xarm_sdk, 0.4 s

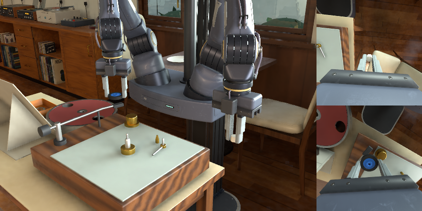R 408 12 198, 0 0 -100, -53 85 0, 53. L 425 493 196, 0 0 -100, -1 100 0, 17. Base. Camera 1108 873 593, -68 -64 -37, -68 74 -3
right.set_servo_cartesian([407.6, 12.5, 197.5, 180.0, -0.2, -148.2])
right.set_gripper_position(408)
left.set_servo_cartesian([425.3, 492.8, 196.0, 180.0, -0.2, -179.5])
left.set_gripper_position(128)
base.move(0.0, 0.0, 0.0)

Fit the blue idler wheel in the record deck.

right.set_servo_cartesian([419.0, 108.0, 197.3, 180.2, -0.3, -143.1])
right.set_gripper_position(323)
left.set_servo_cartesian([425.4, 492.9, 195.8, 180.0, -0.1, -179.5])
left.set_gripper_position(0)
